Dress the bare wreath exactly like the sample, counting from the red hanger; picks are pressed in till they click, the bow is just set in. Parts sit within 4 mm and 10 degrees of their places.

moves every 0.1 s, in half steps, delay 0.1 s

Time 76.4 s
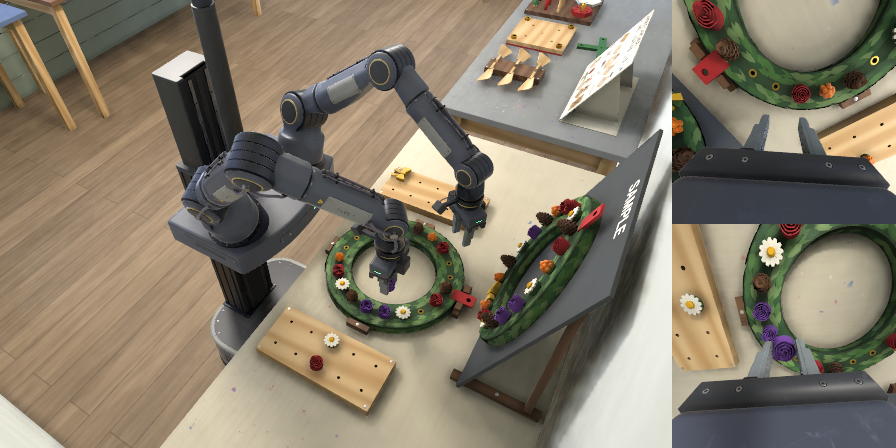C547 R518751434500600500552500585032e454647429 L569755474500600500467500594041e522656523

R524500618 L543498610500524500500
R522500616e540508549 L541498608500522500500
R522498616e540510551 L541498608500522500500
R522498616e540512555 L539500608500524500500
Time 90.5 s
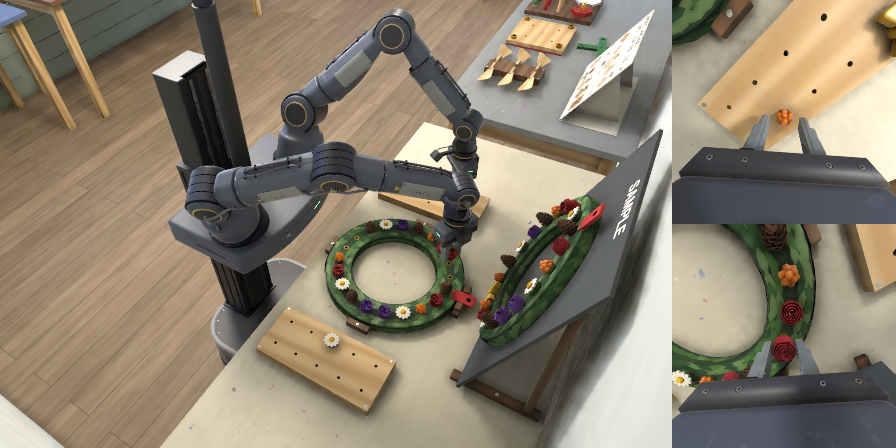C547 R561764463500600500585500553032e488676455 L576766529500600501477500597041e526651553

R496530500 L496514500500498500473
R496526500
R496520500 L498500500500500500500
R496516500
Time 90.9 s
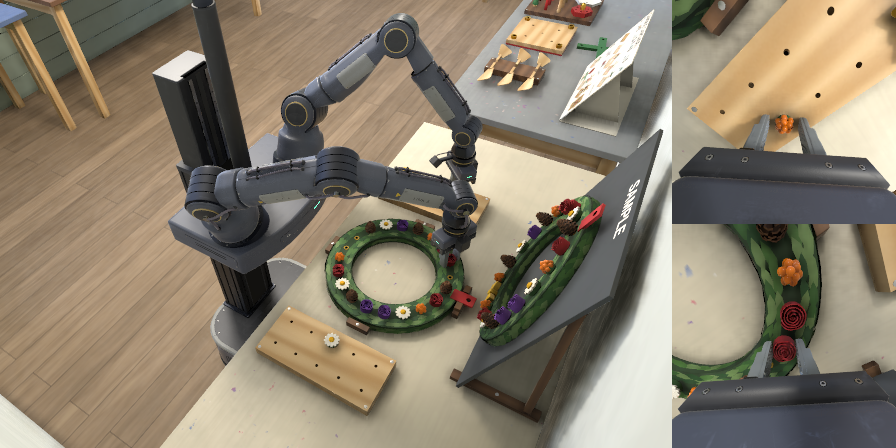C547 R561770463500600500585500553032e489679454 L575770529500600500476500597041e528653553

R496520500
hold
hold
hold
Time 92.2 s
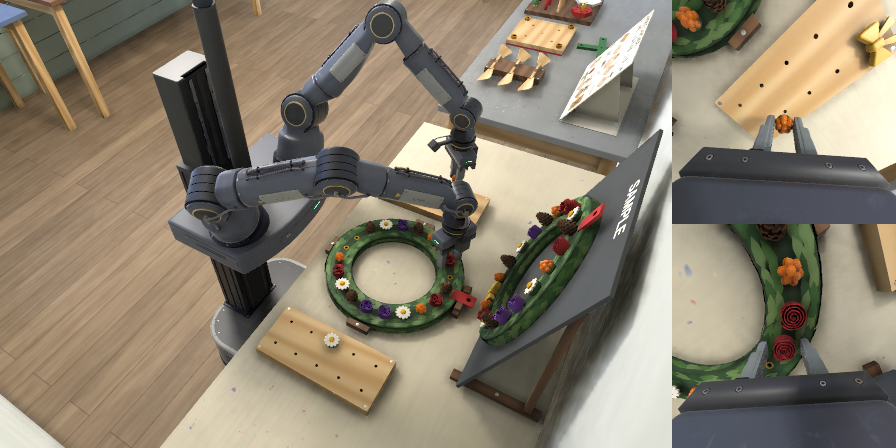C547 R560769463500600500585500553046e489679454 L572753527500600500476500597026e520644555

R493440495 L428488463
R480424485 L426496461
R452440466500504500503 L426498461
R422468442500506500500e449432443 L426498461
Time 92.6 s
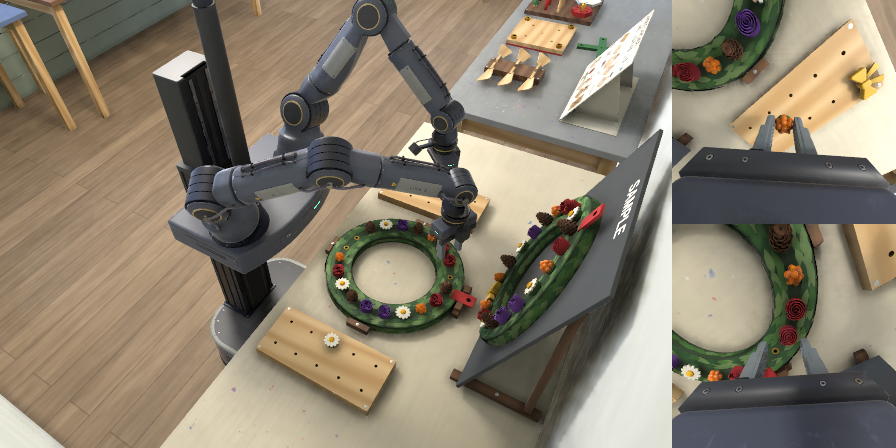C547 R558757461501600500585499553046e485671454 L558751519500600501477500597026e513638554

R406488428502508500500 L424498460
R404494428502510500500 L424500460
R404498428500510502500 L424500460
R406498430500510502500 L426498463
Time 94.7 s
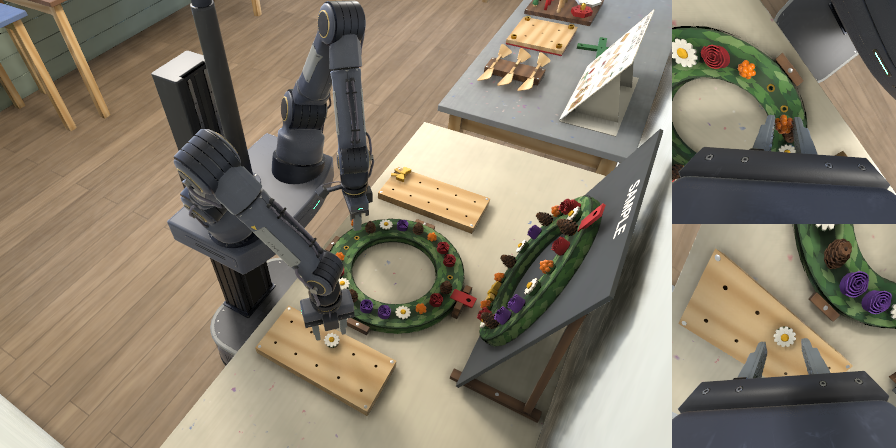C547 R482760404500600500597500523049e434642422 L498757488500600501477499597026e493632530

hold
R501498504 L500500504
L501500504
hold
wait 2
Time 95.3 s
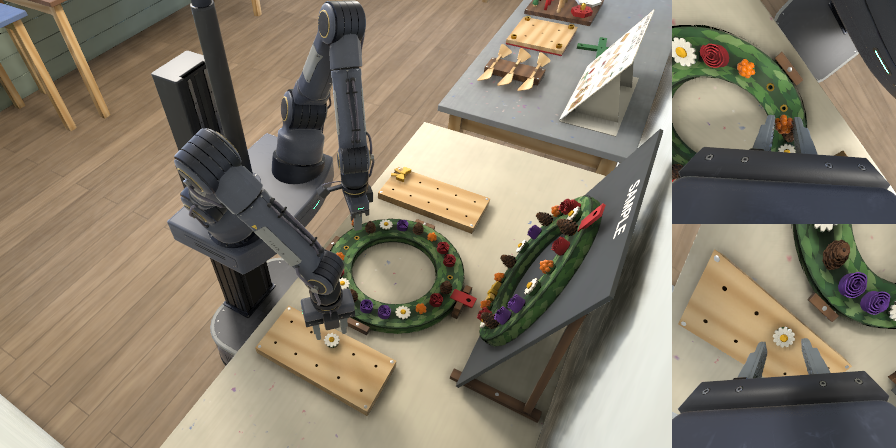C547 R482760404500600500597500523049e434642422 L499757489500600501477499597026e494632530

R500516502 L500520504
R500534502 L500542504
R500544502 L500546502
R500538500 L500534502
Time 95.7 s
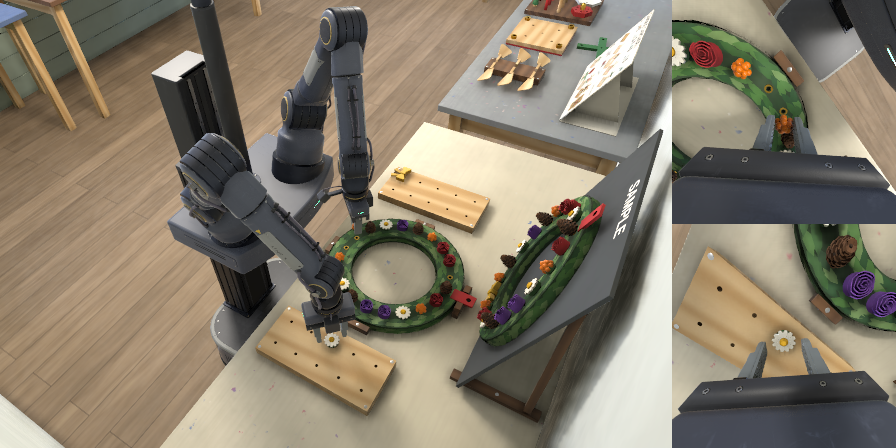C547 R482765404500600500597500523049e436643421 L499763489500600501477499597026e495634526

R498526502 L498530502
R498514502498500500473 L498530504
L500524502
L500518502
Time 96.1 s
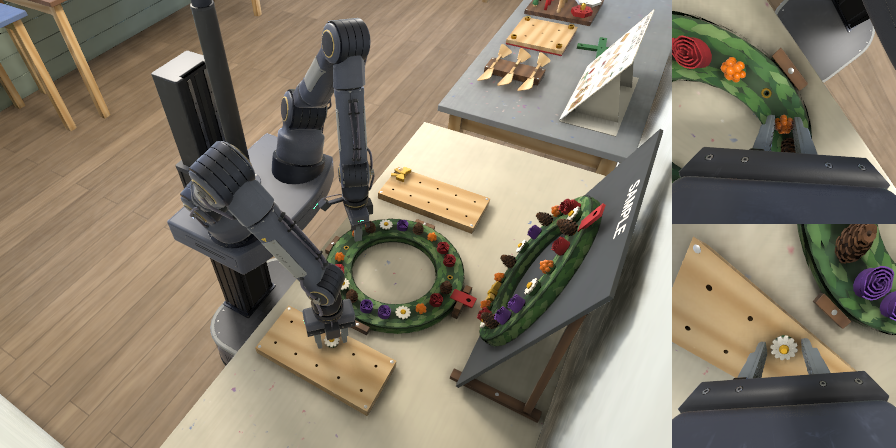C547 R482770404500600500597500524049e440646419 L499769489500600501477499597026e496638519

L500512502
L500512502
hold
L500512502
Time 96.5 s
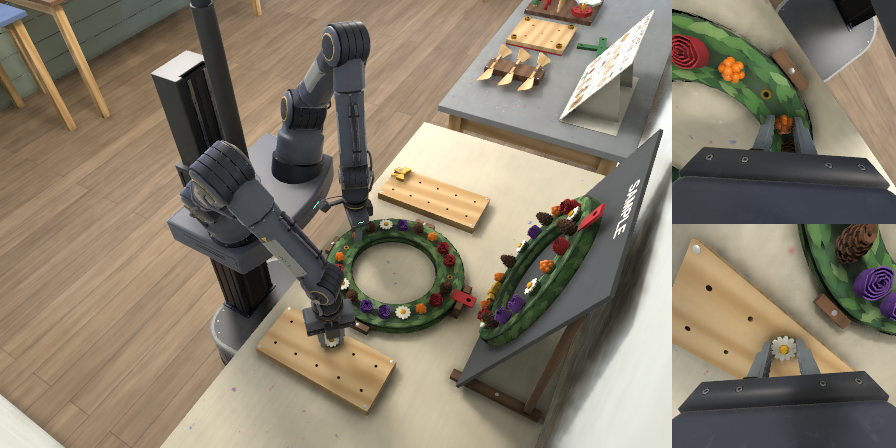C547 R482770404500600500597500524033e440646419 L499770489500600500477500597026e496639518

hold
hold
R500486502 L500506502
R500468502 L500502502500500500515
R500442504 L500500502
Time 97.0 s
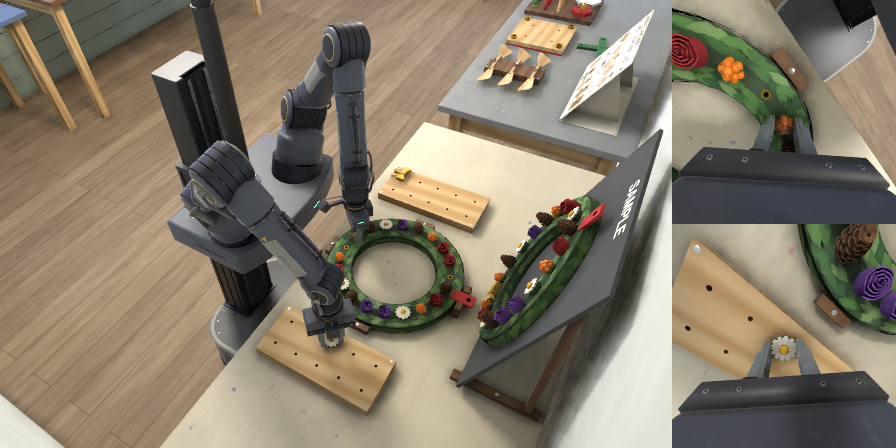C547 R482769404500600500597500523033e439646419 L499771489500600501477500597026e496639518

R501426506 L500498502
R524426517 L500496502
R550440532 L500492502
R571464547 L500480502
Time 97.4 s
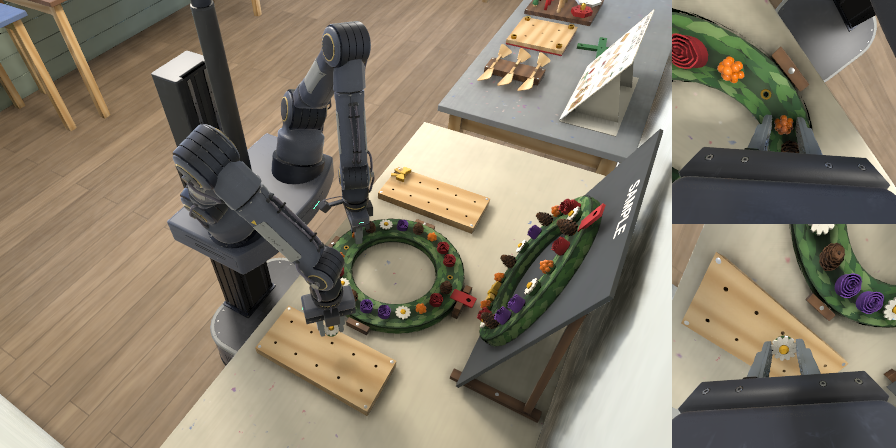C547 R484756405501600500597499523033e433640424 L499770489500600501477499597041e496639518

R580484554 L500466504
R584496557 L501440508
R586498557 L508424519500498500490
R586498557e561526512 L528438550500492500500
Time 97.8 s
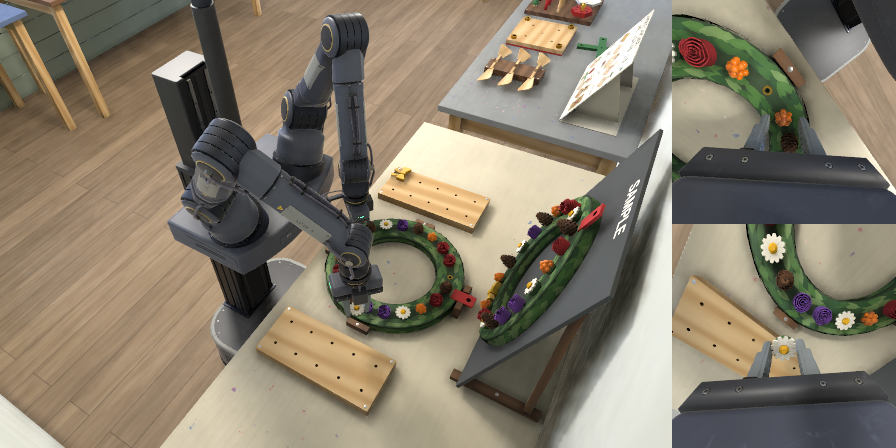C547 R500751415500600500597500523033e442641428 L499764489500600501477500597041e495635525

R584500555e561528514 L546468582500484500500
R584500553 L556488600500474500500
R584498555 L558496602500468500500
R584498555 L556500600500466500500
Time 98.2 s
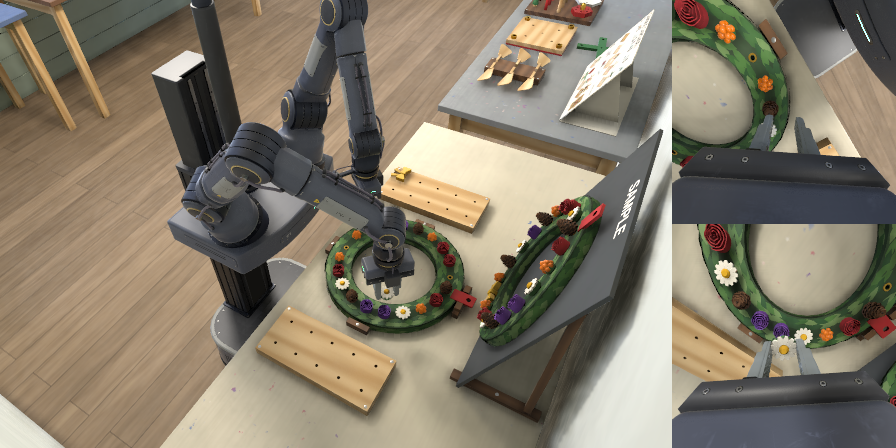C547 R518751426500600500597500523033e455646432 L508755503500600500466500594031e495629543

R586500555 L558500602502464500500
R584500555 L558500604502464498500
R584498555 L560498604502464498500
R584498553 L558498602500466500500
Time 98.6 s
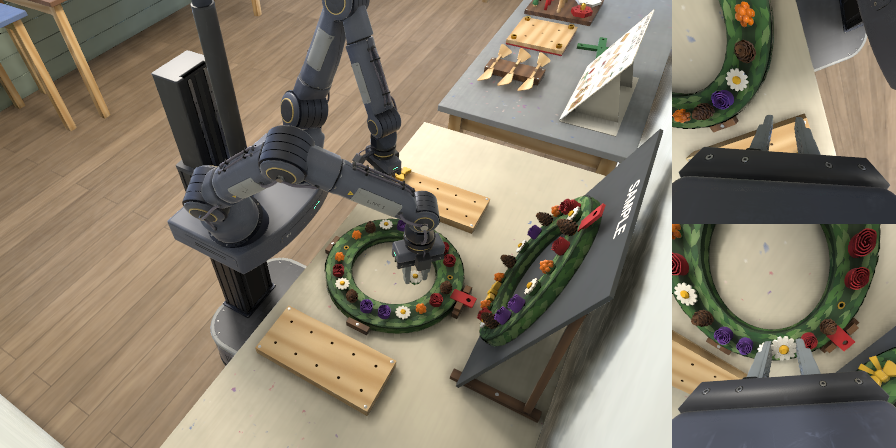C547 R536751437500600500597500523033e468653439 L520755524500600500444500583031e496629556

R582502552 L558500600500466500500
R577512550 L553508593502464498500
R563520542 L547516580502466498500
R543526525 L533522556502470498500
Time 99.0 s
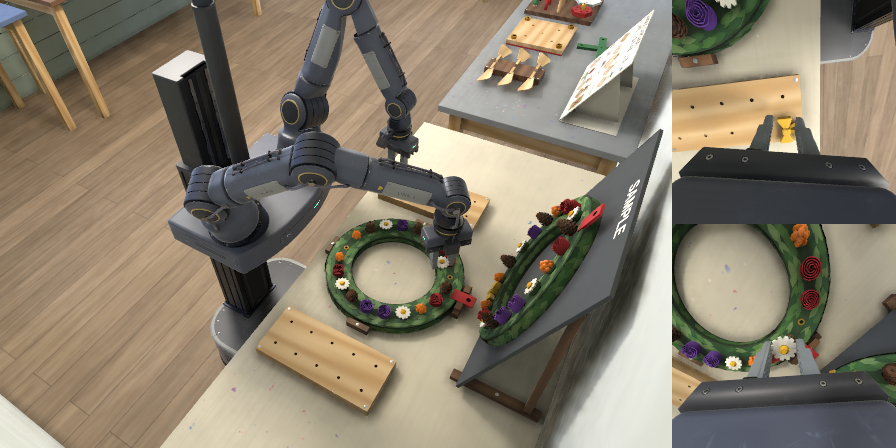C547 R553752448500600500597500523033e480665447 L532755544499600500425500566031e497630565

R521524513 L516524530500476500500
R506516503 L505516511
hold
L498498500502500498500
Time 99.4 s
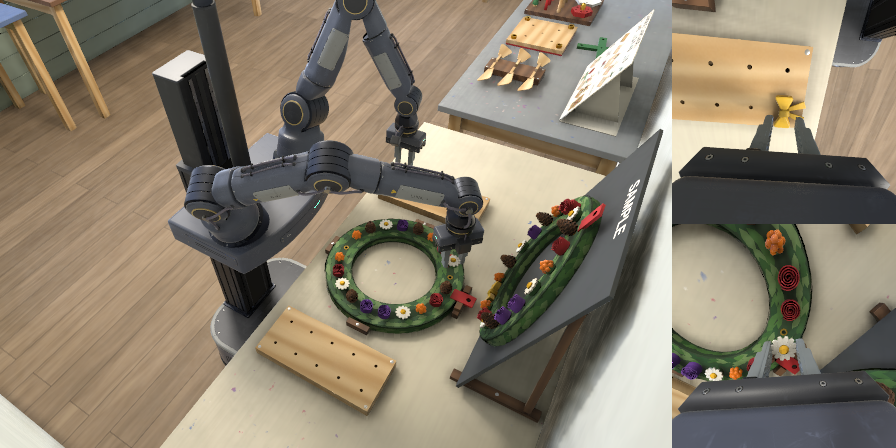C547 R560757452500600500597500523033e485672451 L537760553499600500415500552031e502632564

L496498498
hold
hold
hold
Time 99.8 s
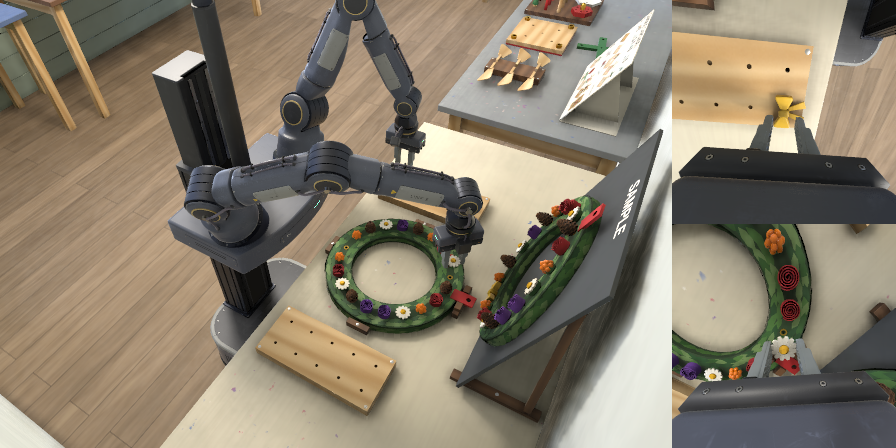C547 R560757452500600500597500523033e485672451 L537760552500600501415500552031e502632564

L498498500
R496498498 L498498498
L496498498
R496498498 L496498498
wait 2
R496522500 L498510500
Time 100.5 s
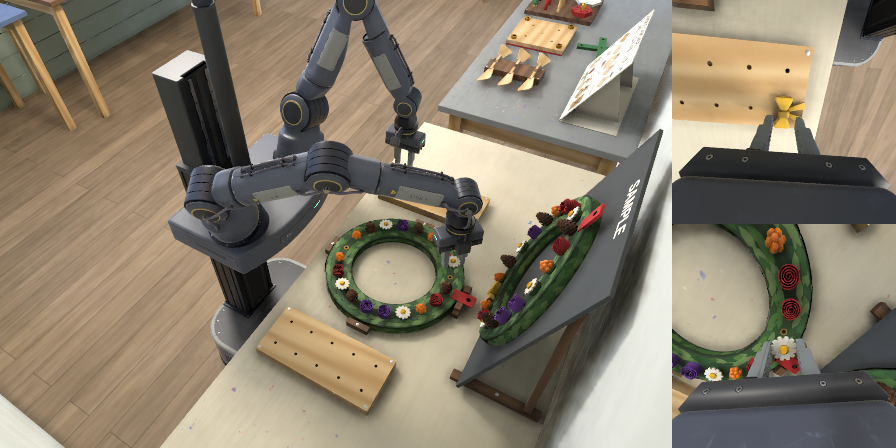C547 R560757451500600500597500523033e485672450 L537760552500600501415500552031e502632564

R496542500 L498522500
R496546498 L498534500
R498534498 L498534498
R498532500 L496526498
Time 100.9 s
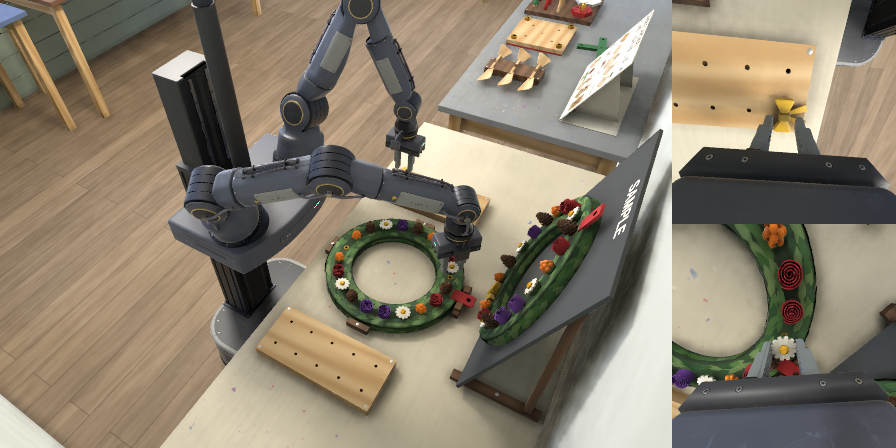C547 R559764451500600500597500523033e486675450 L537764552500600501415500552031e506634562

R498530500 L498514500498500500469
R496524500
R496520500 L498500500500500500500
R498516500
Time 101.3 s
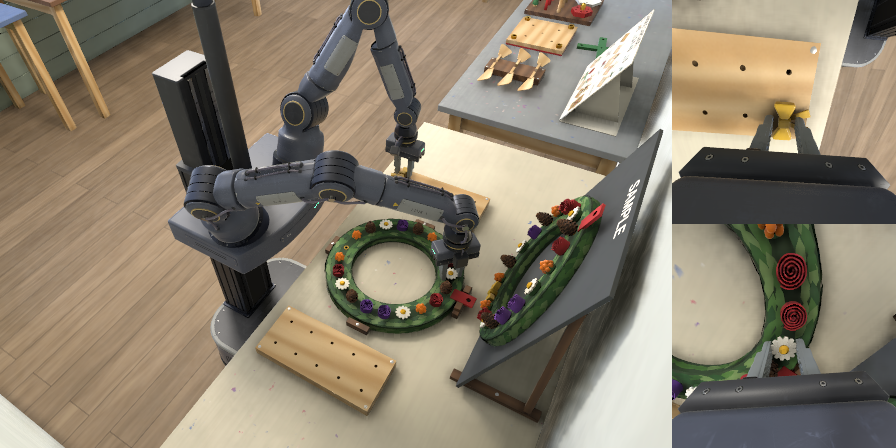C547 R559770451500600500597500524033e488678450 L537768552500600500415500552031e510636561

R498520500
hold
hold
hold
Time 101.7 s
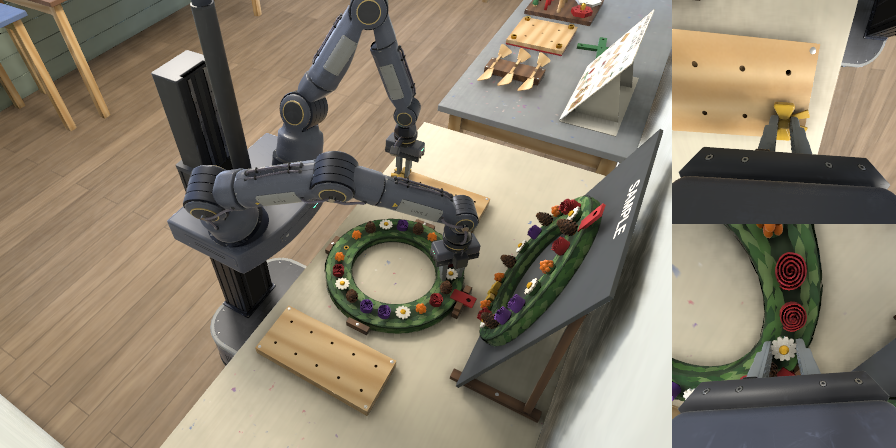C547 R560770451501600500597499523033e488679450 L537768552500600500415500552017e510636560

R496508500 L498488500
R496502500500500500516 L498474500e476486517
R496500500 L496454501
R496498500 L494438497
R496496500 L488434484
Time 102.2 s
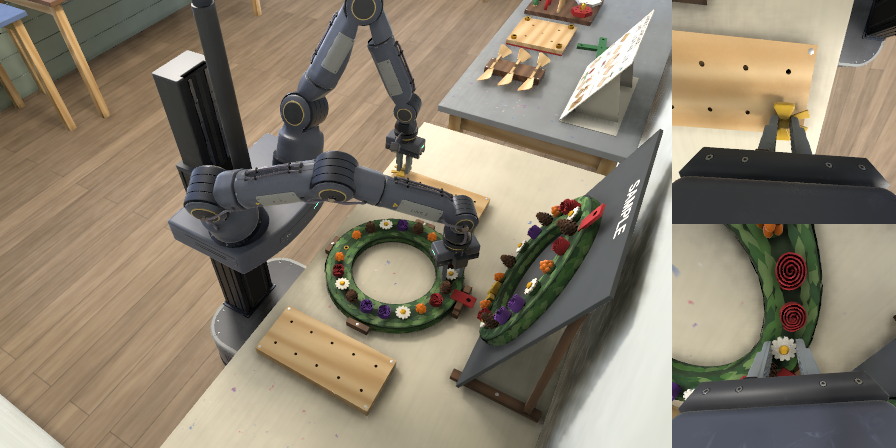C547 R560770451501600500597499523033e488679450 L537764552500600500415500552017e506634563

R496492500 L478442469
R496480500 L468460452
R496464498 L459478437
R493440495 L454492430
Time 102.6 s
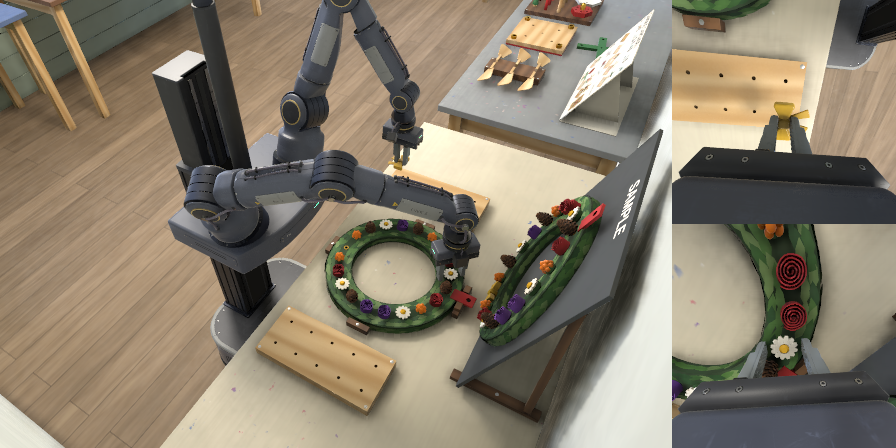C547 R559769451501600500597500523049e487678450 L533752547500600500415500552017e494629567

R486424486e480460485 L454498430
R460430463 L454498430
R435452436 L454498430
R419466420 L452498428
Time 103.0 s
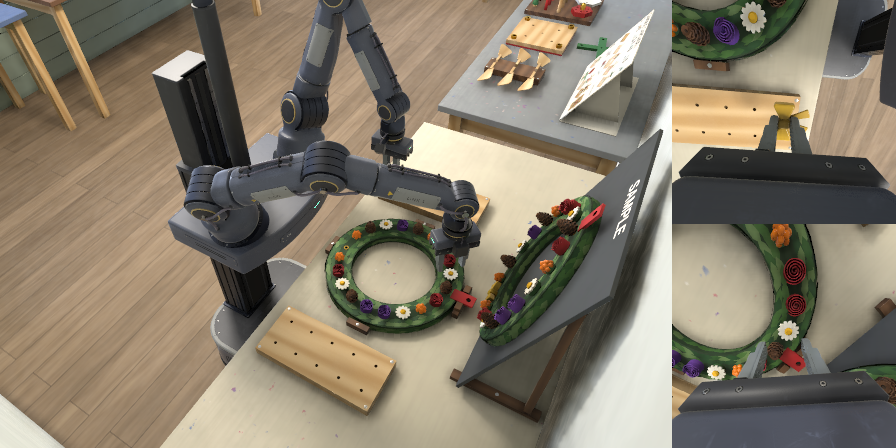C547 R556756448501600500597499524049e482669447 L525751532500600501415500552017e492628563

R417476417 L454500430
R419482420 L456500432
R419486420 L456498432
R419488420 L456498432
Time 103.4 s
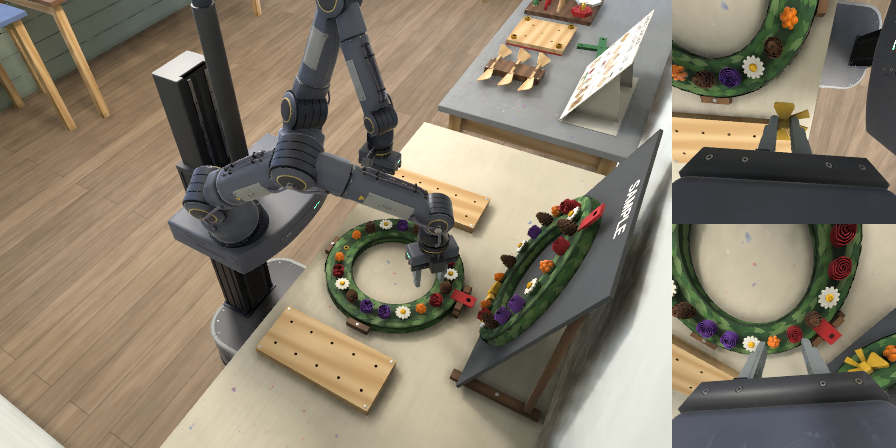C547 R540751431501600500597499523049e469656437 L515751518500600501415499552017e492627554

R417488417 L454498432
R419490420 L456500432
R417492417500500502500e441482458 L456500430
R419494420 L456500432
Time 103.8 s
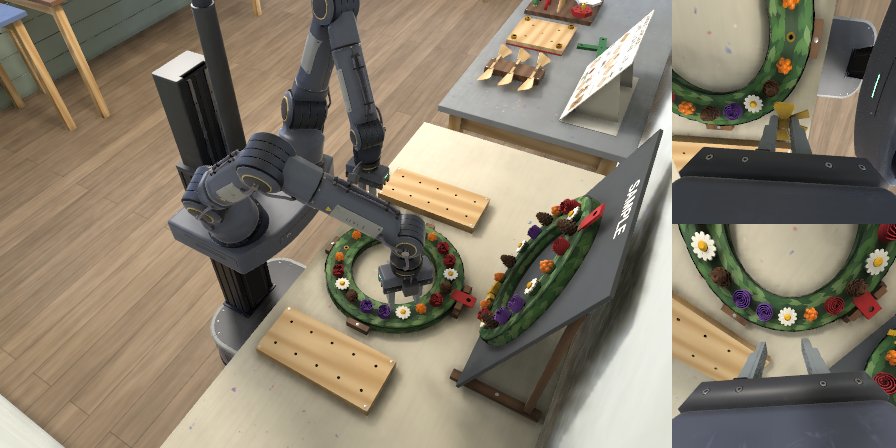C547 R523748414501600500597499523049e456649429 L506751503500600501415500552017e489627544

R419496422 L456500434
R422496426 L457506438
R428496431 L462512445
R450498450 L476516463e501514462
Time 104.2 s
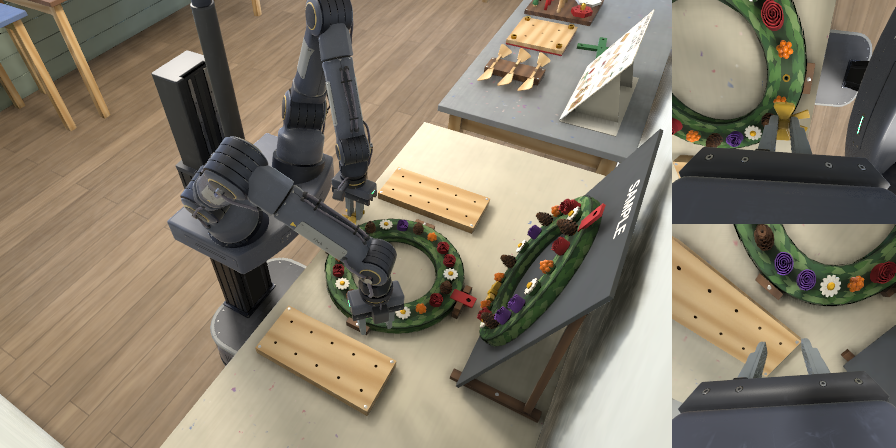C547 R506748398500600500597500524049e444646422 L497752489500600501415500552017e486629533

R466498468 L488518480
R485498488 L497512496
hold
R498498502
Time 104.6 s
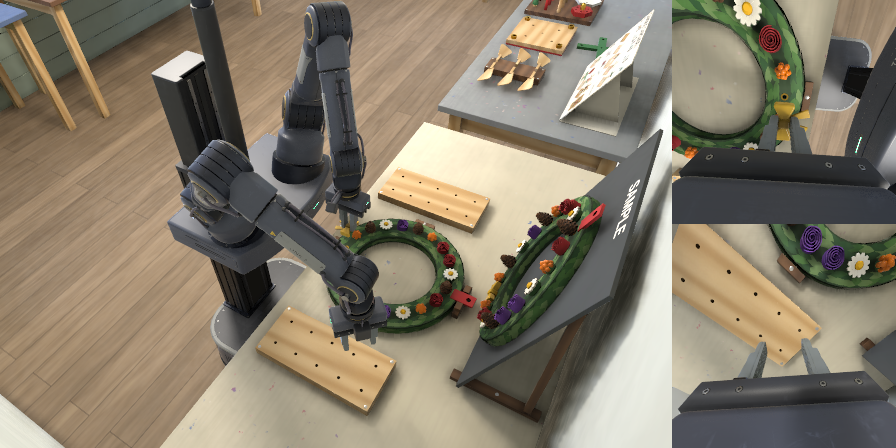C547 R498748390500600500597500524049e439646420 L494755484500600501415499552017e486631526

hold
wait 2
R501498504
R501498506 L500500504
hold
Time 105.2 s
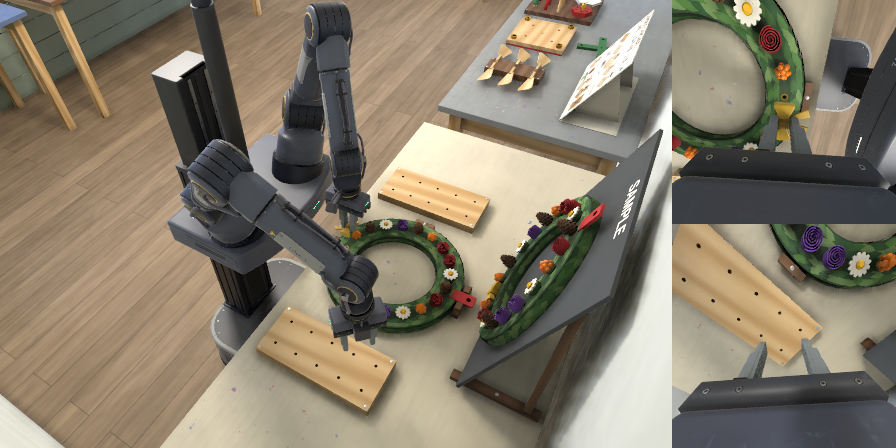C547 R498748390500600500597500524049e439646420 L494755484500600500415500552017e486631526

hold
R500498502
hold
L495506495
L488520482
L485530476
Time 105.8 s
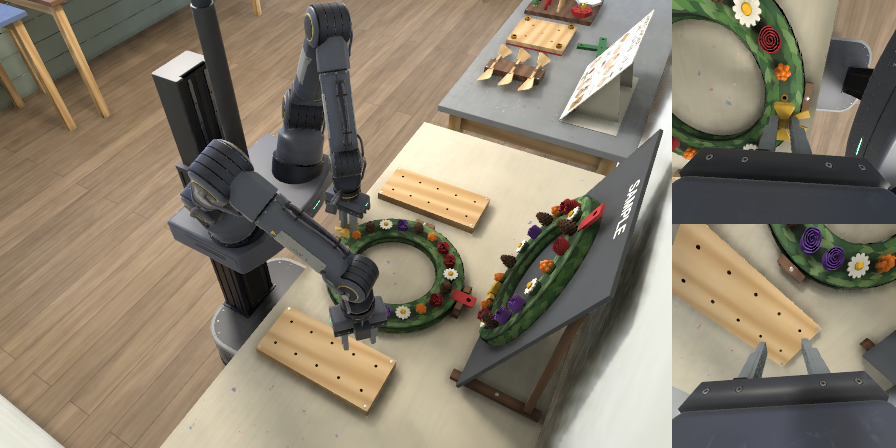C547 R498747390500600500597500524049e439646420 L493756483500600500415500552017e486631526

L488530482
L495526493
L498522500
L500520502
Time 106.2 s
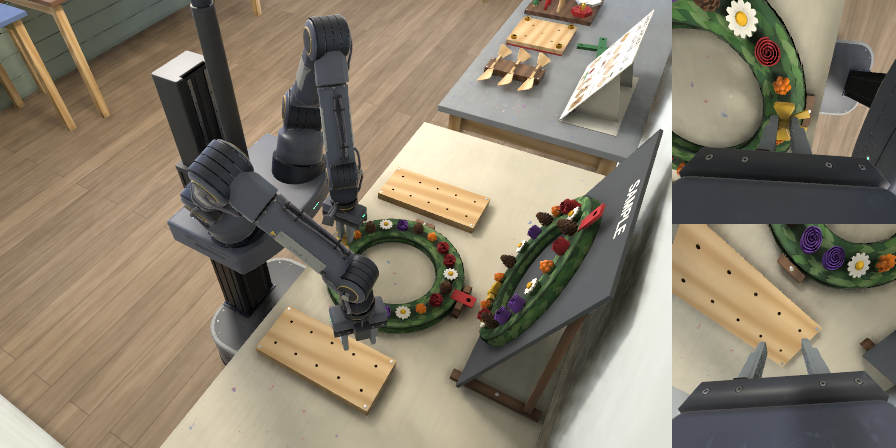C547 R498748390500600500597500524049e439646420 L491762480500600501415500552017e485635518

L500520502
L500520502
L500520504
L498514502
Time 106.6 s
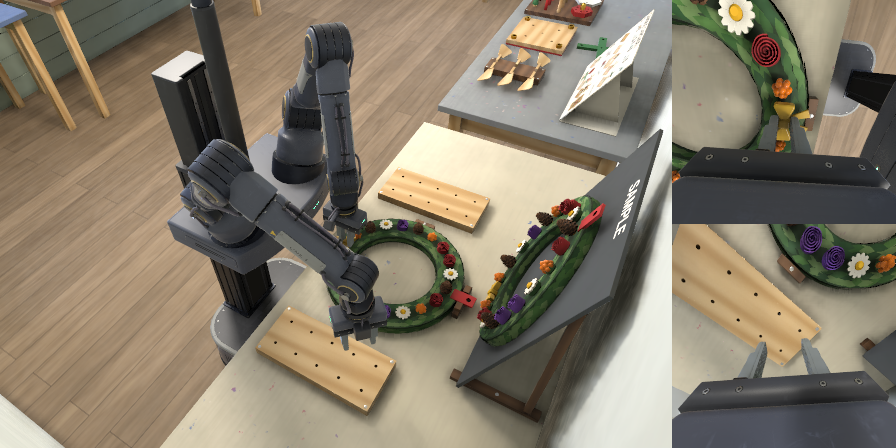C547 R498748390500600500597500524049e439646420 L491767480500600500415499552017e486637514

L498510502
L500504502
hold
hold
L500500502500500500514
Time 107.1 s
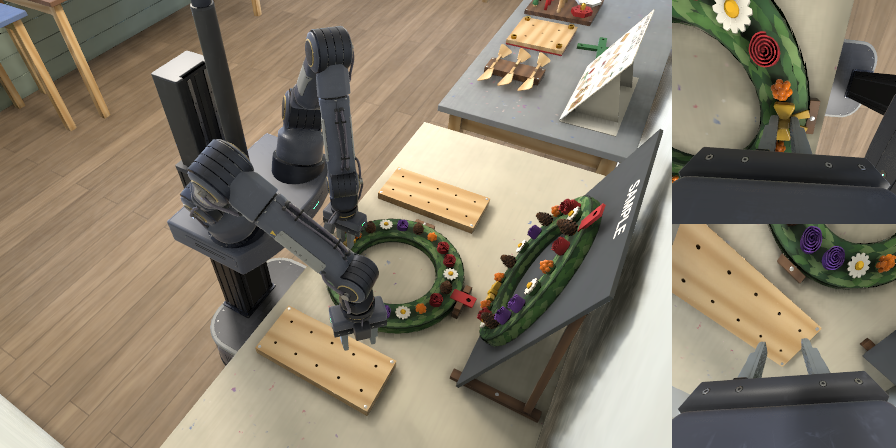C547 R498748390500600500597500524049e439646420 L491769480500600500415500552017e486639512

hold
hold
hold
hold
L498498502
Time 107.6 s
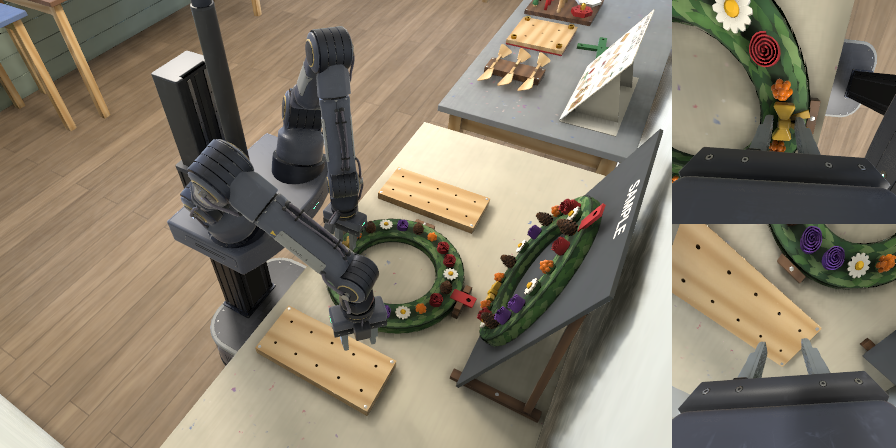C547 R498748390500600500597500524049e439646420 L491769480500600500415499552031e486639512

L498496502
hold
L500488502
L500476502
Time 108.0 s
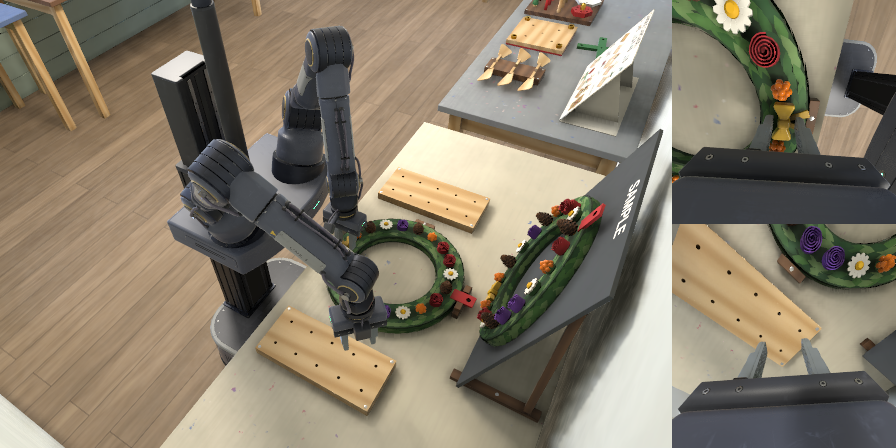C547 R498748390500600500597500524049e439646420 L491768480500600500415499552031e486639512

L500454504
L500432504
L495414507
L488402513e483460587
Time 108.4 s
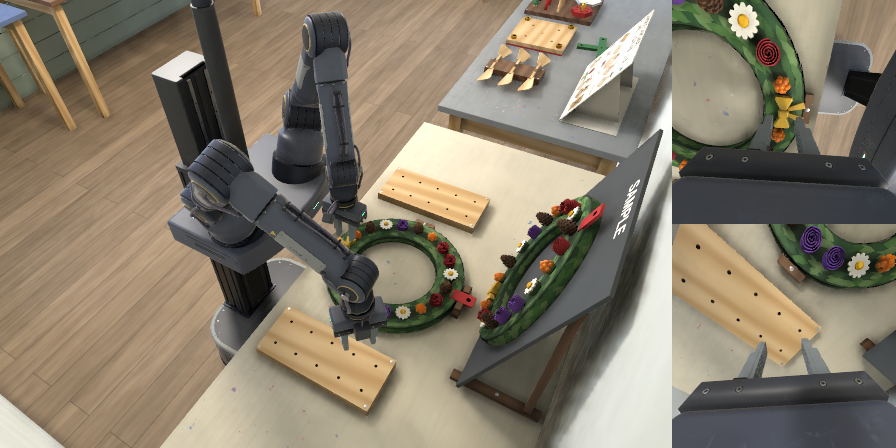C547 R498748390500600500597500524049e439646420 L491758480500600500415500552031e485634519

L477408523e483464591
L466420534
L463444538
L468470532
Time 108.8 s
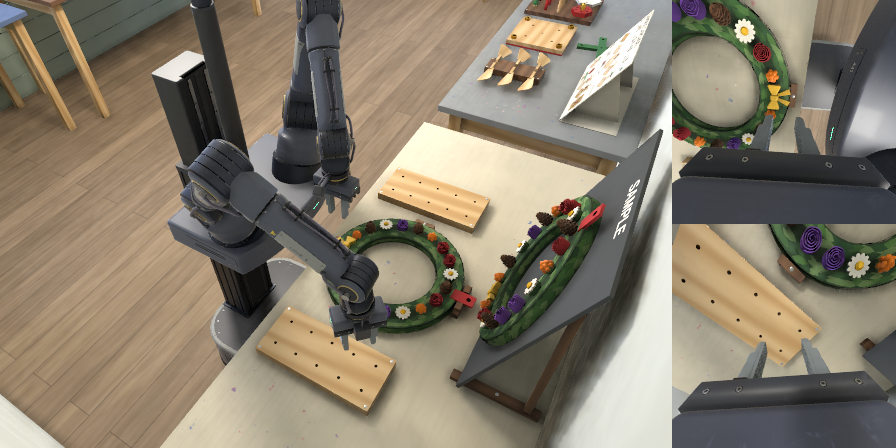C547 R498748390500600500597500524049e439646420 L486740485500600500415500552031e481626538

L479490522
L489498511
hold
hold
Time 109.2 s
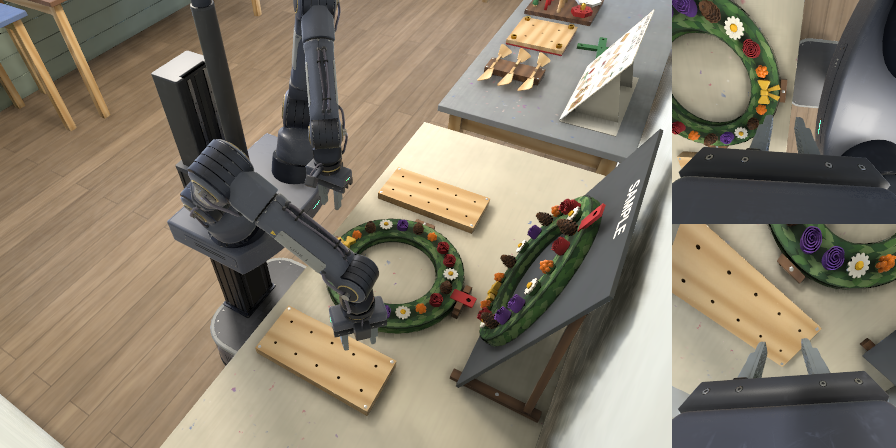C547 R498748390500600500597500524049e439646420 L482738488500600500415500552031e479624545

hold
L500498502
hold
hold
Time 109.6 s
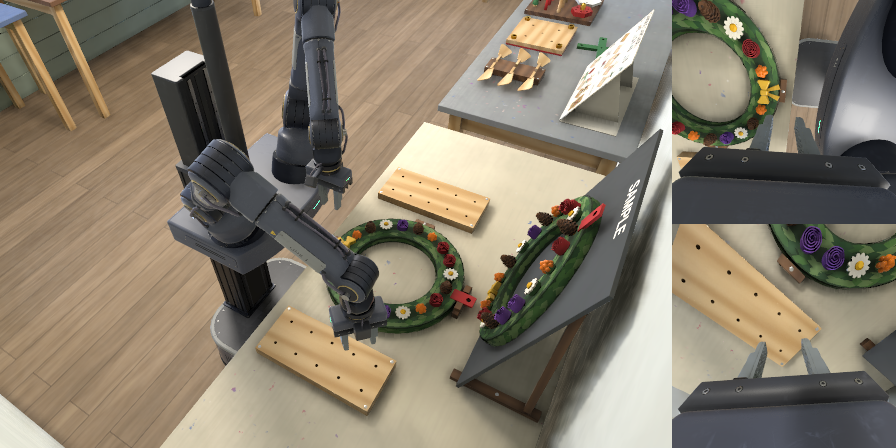C547 R498748390500600500597500524049e439646420 L482737488500600500415499552031e479624545

hold
hold
hold
hold
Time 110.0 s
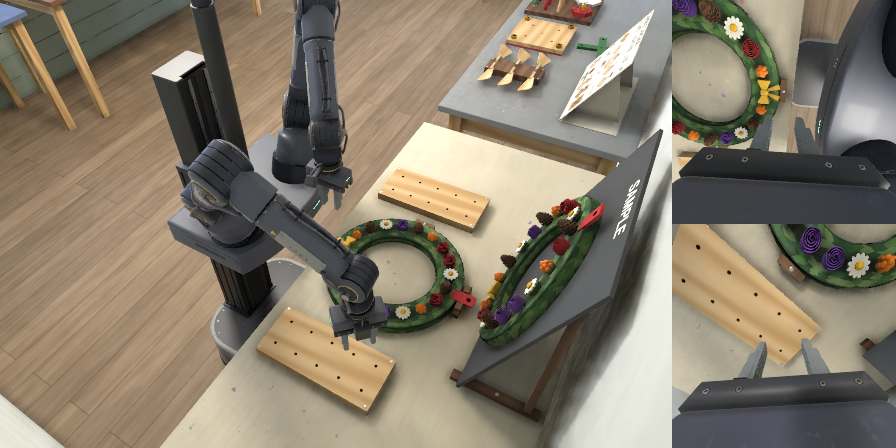C547 R498748390500600500597500524049e439646420 L482737488500600500415499552031e479624545

done
